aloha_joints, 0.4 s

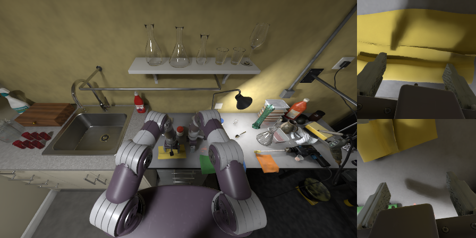R joints -11 67 11 78 1 25 -81, 495 -105 850, -4 0 -100, 100 1 -4, 91. L joints -19 61 19 82 0 17 14, 457 49 843, 1 0 -100, -10 -99 0, 92. Torso joints 824. Base. Head 0 48. Camera 23 0 1698, 67 0 -75, 0 -100 0
[-0.340, 1.071, 0.338, 1.425, -0.003, 0.296, 0.238, 0.98, -0.187, 1.164, 0.201, 1.365, 0.021, 0.444, -1.412, 0.97, 0.824, 0.000, 0.000, 0.000, -0.002, 0.838]

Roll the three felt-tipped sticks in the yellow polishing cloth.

[-0.368, 1.020, 0.400, 1.518, -0.001, 0.193, 0.186, 0.98, -0.187, 1.165, 0.200, 1.363, 0.021, 0.444, -1.412, 0.97, 0.824, 0.000, 0.000, 0.000, -0.003, 0.838]
